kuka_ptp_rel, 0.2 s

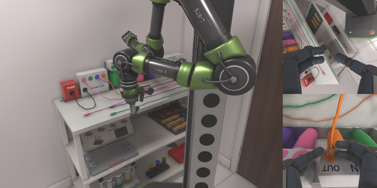R joints 57 7 96 -36 -83 -101, 298 -665 177, 15 -15 -98, 69 72 0, 23, tips 0 -21 130, 12 19 130, -12 19 130. L joints -21 -42 140 0 -100 -79, 171 91 208, -14 -62 -77, 11 76 -64, 21, tips 0 20 130, 12 -18 131, -12 -18 131. Torso joints 816. Base. Camera 70 847 591, 11 -91 -40, -99 -10 -4

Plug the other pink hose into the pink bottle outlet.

R: PTP_REL {A1 -0.17, A2 -0.56, A3 1.92, A4 0.21, A5 -0.95, A6 -1.11}
R: GRIP(21.7)
R: SET_index({index_x 0.0, index_y -1.6, index_z 0.0})
L: GRIP(21.1)
